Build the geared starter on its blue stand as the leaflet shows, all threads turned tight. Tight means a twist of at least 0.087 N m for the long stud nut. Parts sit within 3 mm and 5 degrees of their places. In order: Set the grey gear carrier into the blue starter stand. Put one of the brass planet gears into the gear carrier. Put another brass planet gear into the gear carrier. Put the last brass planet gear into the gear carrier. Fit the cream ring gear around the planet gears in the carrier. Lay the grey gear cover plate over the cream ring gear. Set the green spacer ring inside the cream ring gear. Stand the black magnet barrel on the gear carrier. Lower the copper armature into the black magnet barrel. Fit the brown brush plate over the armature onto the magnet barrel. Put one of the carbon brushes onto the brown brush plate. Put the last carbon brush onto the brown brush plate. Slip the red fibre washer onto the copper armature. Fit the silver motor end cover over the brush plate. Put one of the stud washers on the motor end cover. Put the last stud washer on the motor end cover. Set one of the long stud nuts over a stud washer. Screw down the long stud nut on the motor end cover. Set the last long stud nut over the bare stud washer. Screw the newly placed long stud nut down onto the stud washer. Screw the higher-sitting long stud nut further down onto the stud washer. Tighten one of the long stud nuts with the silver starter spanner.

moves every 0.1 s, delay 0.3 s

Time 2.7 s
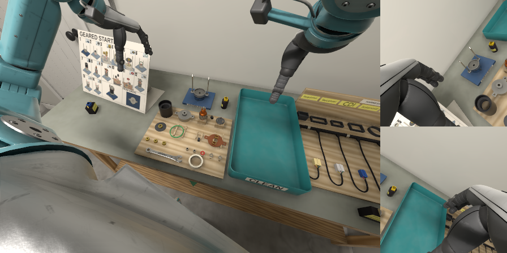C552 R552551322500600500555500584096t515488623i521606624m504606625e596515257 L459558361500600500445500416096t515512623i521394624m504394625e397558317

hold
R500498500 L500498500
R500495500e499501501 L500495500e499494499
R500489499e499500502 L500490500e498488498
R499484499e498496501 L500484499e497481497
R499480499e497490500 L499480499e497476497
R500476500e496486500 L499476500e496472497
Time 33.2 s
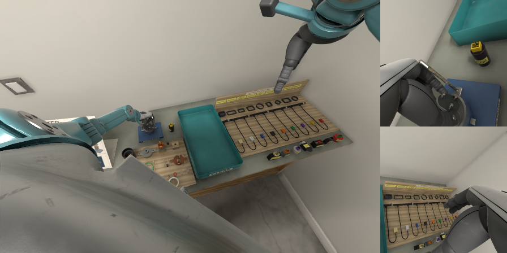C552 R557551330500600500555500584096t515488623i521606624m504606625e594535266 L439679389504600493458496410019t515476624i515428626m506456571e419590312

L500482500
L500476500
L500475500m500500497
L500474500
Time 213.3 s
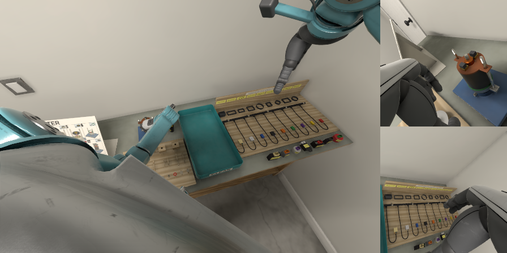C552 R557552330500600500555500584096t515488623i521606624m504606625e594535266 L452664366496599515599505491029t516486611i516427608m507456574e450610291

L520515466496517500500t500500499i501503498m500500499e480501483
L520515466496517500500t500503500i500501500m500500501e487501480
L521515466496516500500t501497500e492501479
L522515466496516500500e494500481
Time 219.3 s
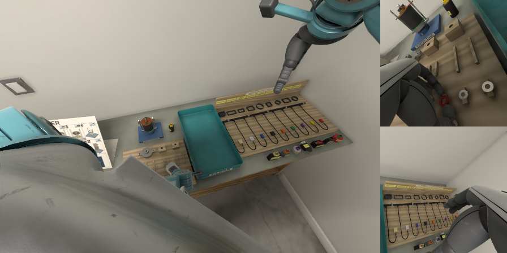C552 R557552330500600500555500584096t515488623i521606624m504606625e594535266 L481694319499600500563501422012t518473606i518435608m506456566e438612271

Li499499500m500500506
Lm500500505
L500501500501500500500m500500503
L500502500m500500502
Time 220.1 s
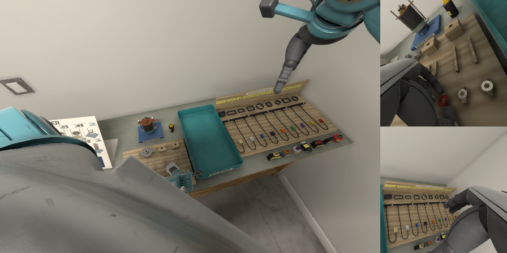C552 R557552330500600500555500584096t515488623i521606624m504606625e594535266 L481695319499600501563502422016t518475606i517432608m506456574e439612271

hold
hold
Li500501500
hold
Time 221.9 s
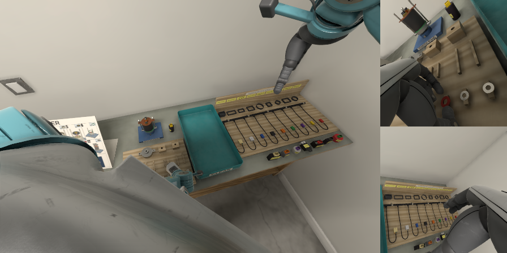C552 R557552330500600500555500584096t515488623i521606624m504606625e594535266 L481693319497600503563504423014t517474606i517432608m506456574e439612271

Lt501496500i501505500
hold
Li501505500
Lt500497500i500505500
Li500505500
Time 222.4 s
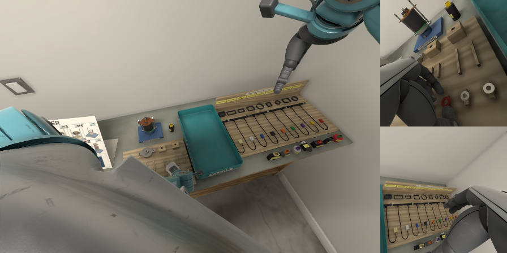C552 R557552330500600500555500584096t515488623i521606624m504606625e594535266 L481693319497600503563504423012t517473606i518434608m506456574e439612271

Lt500498500i500505500
Lt500497500i500505500
Lt500497500i500505500
Lt500496500i500505500
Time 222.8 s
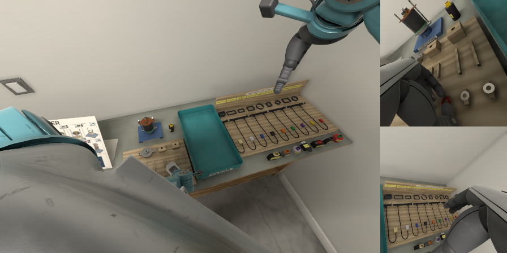C552 R557552330500600500555500584096t515488623i521606624m504606625e594535266 L481693319497600503563504422005t517469606i518440608m506456574e439612271

Li500500499
Lt500497500
Lt500497500i500498500
Lt500497500
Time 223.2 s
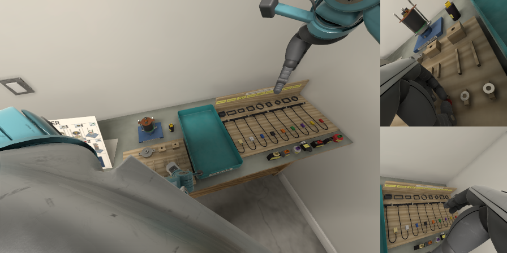C552 R557552330500600500555500584096t515488623i521606624m504606625e594535266 L481693319498600503563504423000t517465606i519446608m506456574e439612271

Lt500497500
Lt500496500
Lt500496500
Lt500496500
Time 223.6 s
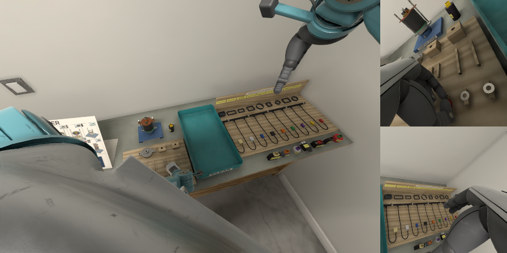C552 R557552330500600500555500584096t515488623i521606624m504606625e594535266 L481693319497600503563504422000t517462606i519444608m506456574e438612271

Lt500500499i500503499m500500499
Lt501499498i501505498m500500497
hold
Lm500500497
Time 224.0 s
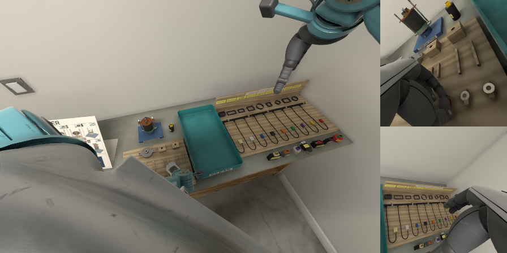C552 R557552330500600500555500584096t515488623i521606624m504606625e594535266 L481693319497600503563504422000t517458606i519444608m506456574e439612271

Lt500499500i500501500m500500497
L500498500t500499500m500500497
L500497500m500500497
Lm500500499
hold
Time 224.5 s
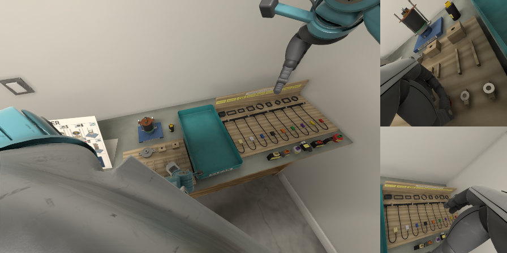C552 R557552330500600500555500584096t515488623i521606624m504606625e594535266 L481693319497600503563504423000t518458605i519447607m506456570e439612271

hold
L500497500t500501500i500500499
L500495500t500506501i499495500m500500502
L500494500t499512501i498489500
L500494500t499513502i498487501m500500502
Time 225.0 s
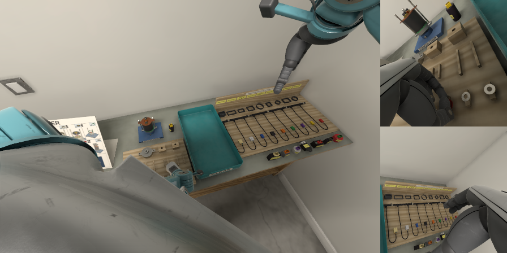C552 R557552330500600500555500584096t515488623i521606624m504606625e594535266 L481692319498600503563504423000t518459606i519447608m507456568e438612271

Li499491500m500500502
Lt500505500m500500504
hold
hold
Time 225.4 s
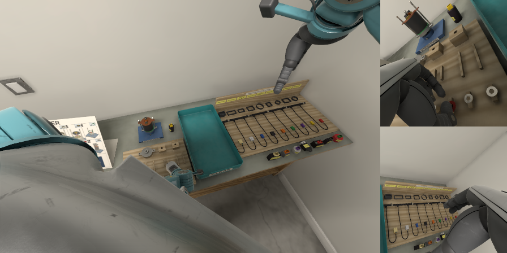C552 R557552330500600500555500584096t515488623i521606624m504606625e594535266 L481689319498600503563504422006t517468607i518437608m507456570e437612271

hold
L500501500501503500500
L501502499502506500500
L501504498502508501500
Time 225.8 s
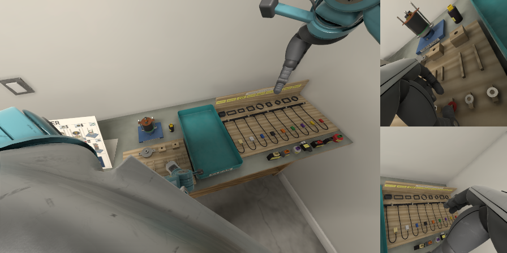C552 R557552330500600500555500584096t515488623i521606624m504606625e594535266 L481689319497600503563504422013t517473607i517433607m507456574e437612271

L501504498502509501500
L501504499502509501500
L501504499502509501500
L501503499502508501500
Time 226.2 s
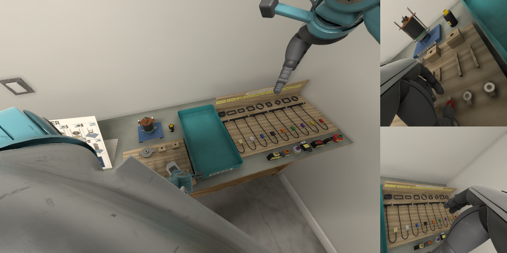C552 R557552330500600500555500584096t515488623i521606624m504606625e594535266 L481690319497600505556506417013t517473607i517433607m507456574e436612270

L501503499501506501500
L501504499501504500500
L500504500
L500503500500500500500
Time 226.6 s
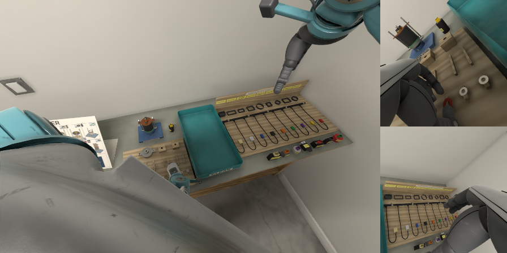C552 R557552330500600500555500584096t515488623i521606624m504606625e594535266 L481692319496600508546509411013t517473607i517433607m507456574e434611271

L500501500
hold
hold
L500499500t500499500
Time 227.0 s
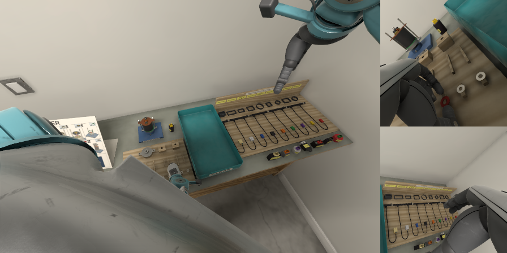C552 R557552330500600500555500584096t515488623i521606624m504606625e594535266 L482693318496600509544510410013t517473607i517433607m507456574e434611271

L500498500t500497499i500503499m500500499
Lt500498500i500502500m500500501
L500499500i500501500
Lt500497499i500502499m500500498
Lt500501500i500500501m499500500
L500501500t500499499i500502499m500500499
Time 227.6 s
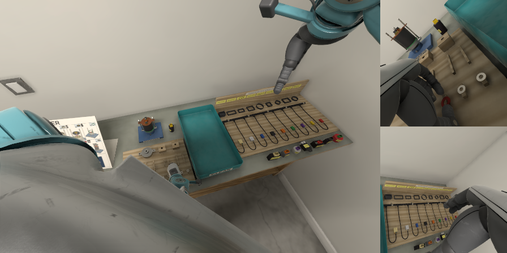C552 R557552330500600500555500584096t515488623i521606624m504606625e594535266 L481693318496600509544510411010t517471606i518435607m507456574e434611271

L500502500t500500501i500500501m500500502
Lt500499500i500502500m500500501
Lt500501501i500499501
Lt500501500i500500501
Li500499500
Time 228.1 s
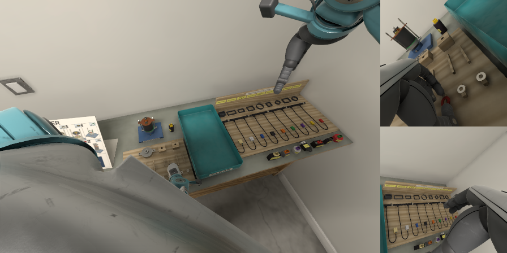C552 R557552330500600500555500584096t515488623i521606624m504606625e594535266 L481693318496600509544510411009t517470606i518436607m506457574e434611271

hold
Lt500495500i500506500
Li500505500
Li500505500
Li501506500
Lt500503500i500501500
Lt501501499i501503498m500500499
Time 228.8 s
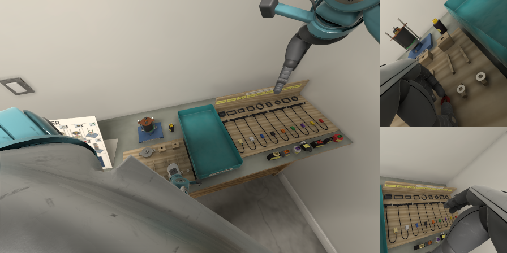C552 R557552330500600500555500584096t515488623i521606624m504606625e594535266 L481693318496600509544510411004t517467607i518439608m506457574e434611271

Lt501498498i501503497m500500497
Lt501496498i501504498
Lm500500497
Lm500500497
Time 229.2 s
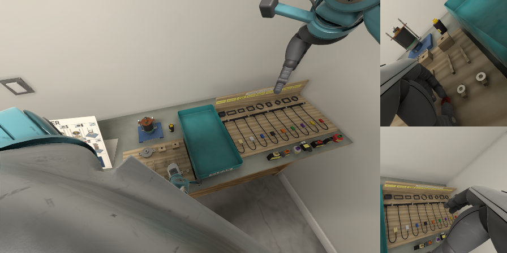C552 R557552330500600500555500584096t515488623i521606624m504606625e594535266 L481693318496600509544510411004t518469606i518441608m506457574e434611271

Lm500500497
Lm500500497
hold
Lt499498499m500500497
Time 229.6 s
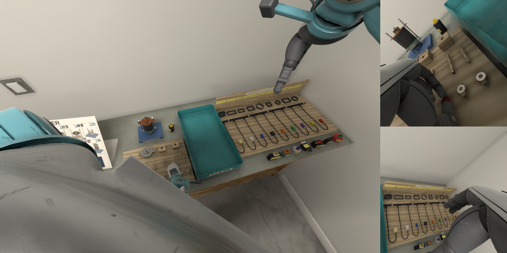C552 R557552330500600500555500584096t515488623i521606624m504606625e594535266 L481693318496600509544510411003t518467606i519441608m506456570e434611271

L499496502
L497492505500498500500
L489487516500494500500t500498499m500499498e492497509
L482483528500491500500
L477479538500489500500
